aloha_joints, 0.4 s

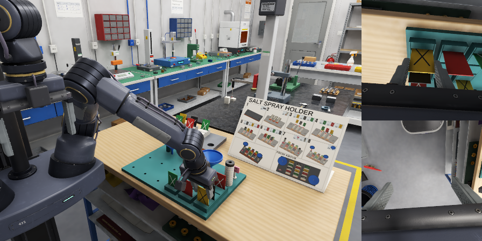R joints -44 19 -3 80 -14 94 42, 376 -30 381, 0 0 -100, 0 100 0, 110. L joints -31 62 -67 89 21 46 65, 518 356 79, -1 34 -94, -100 -1 0, 44. Torso joints 579. Base. Camera 869 -176 601, -60 70 -39, 76 65 0
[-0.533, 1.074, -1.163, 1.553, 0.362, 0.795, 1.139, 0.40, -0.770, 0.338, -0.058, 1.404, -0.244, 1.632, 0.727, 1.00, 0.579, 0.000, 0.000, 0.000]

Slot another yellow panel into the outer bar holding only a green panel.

[-0.543, 1.064, -1.171, 1.554, 0.355, 0.807, 1.140, 0.31, -0.770, 0.338, -0.058, 1.404, -0.244, 1.632, 0.727, 1.00, 0.579, 0.000, 0.000, 0.000]
